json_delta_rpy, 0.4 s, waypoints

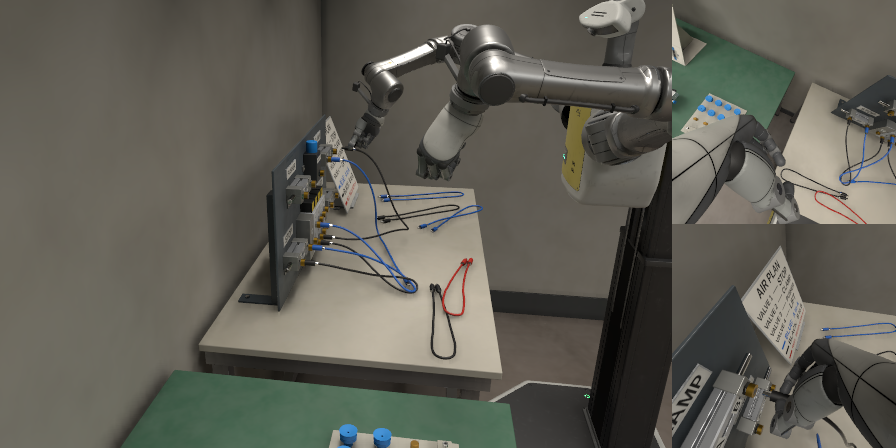R 740 -248 283, 49 36 -79, 0 -91 -42, 0, tips 18 39 122, 19 61 123, 7 48 68, -11 47 60. L 457 504 463, -12 -74 -66, -59 -48 64, 12, tips 16 -30 122, 18 -71 123, 6 -47 80, -11 -43 71. Base. Camera 471 1555 759, 16 -91 -37, -99 -17 0

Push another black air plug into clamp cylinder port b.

{"right": {"position": {"x": 2.0, "y": 0.3, "z": -8.0}, "rotation": {"roll": 0.1, "pitch": -0.2, "yaw": -0.1}, "grip": 0.01, "thumb": {"thumb_x": 1.5, "thumb_y": 13.9, "thumb_z": -5.5}, "index": {"index_x": 2.4, "index_y": -12.9, "index_z": -6.4}, "middle": {"middle_x": 0.0, "middle_y": 1.0, "middle_z": -1.5}, "ring": {"ring_x": 0.0, "ring_y": 1.0, "ring_z": -1.0}}, "left": {"position": {"x": -0.2, "y": -0.1, "z": 0.3}, "thumb": {"thumb_x": 0.1, "thumb_y": 1.1, "thumb_z": 0.3}, "index": {"index_x": -0.1, "index_y": -0.4, "index_z": 0.2}, "middle": {"middle_x": -0.1, "middle_y": -0.1, "middle_z": -0.3}, "ring": {"ring_x": 0.0, "ring_y": 0.3, "ring_z": 0.8}}, "base": {"forward": 0.0, "left": 0.9, "turn_left": 0.0}}
